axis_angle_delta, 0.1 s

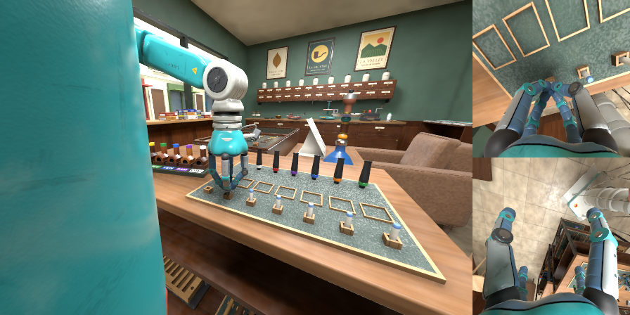R 341 -299 1128, 0 0 -100, 0 100 0, 126, tips 0 -73 123, 72 0 123, 0 72 123, -72 0 123. L 284 371 903, 0 0 -100, 80 -60 0, 5, tips 0 9 123, 9 0 123, 0 -9 123, -9 0 124. Base. Head 58 16. Camera 126 80 1065, 50 82 -28, 85 -53 0

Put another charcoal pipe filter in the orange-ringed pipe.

right position: 0.0 0.0 0.0
left position: 0.0 0.1 0.2; gripper: 0.0; thumb: 0.0 -0.4 -0.2; index: -0.6 0.0 -0.3; middle: 0.0 0.7 -0.3; ring: 0.7 0.0 -0.3
base: 0.0 0.0 0.0
